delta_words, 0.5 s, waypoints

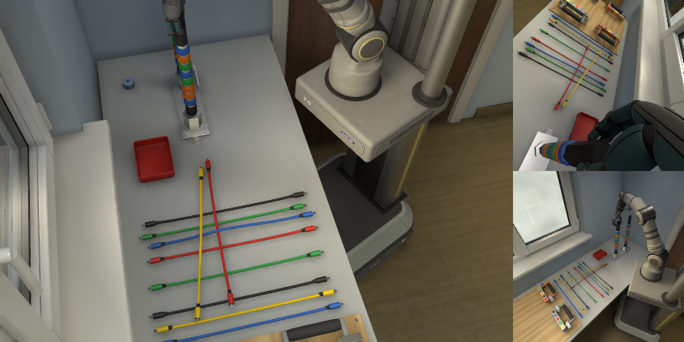R -184 955 1087, 6 94 33, -18 34 -92, 25, tips 13 20 104, 20 57 105, 5 58 105. Base. Camera 1344, 0 82 57, 100 0 0

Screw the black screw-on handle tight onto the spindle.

R left 3 cw 46 tipright 1 close 16t504533486i498484495m500482493 B500500500
